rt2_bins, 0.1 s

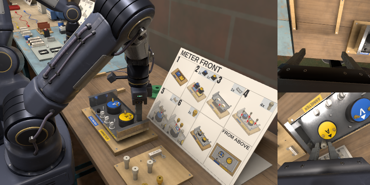R 412 -124 80, 0 0 -100, 45 90 0, 25. L 335 237 151, 0 0 -100, 1 -100 0, 110. Base. Camera 15 -777 595, 45 74 -49, 85 -52 0

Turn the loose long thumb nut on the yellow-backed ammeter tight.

0 128 128 128 128 128 166 196 128 128 128 128 128 128 0 128 128 128
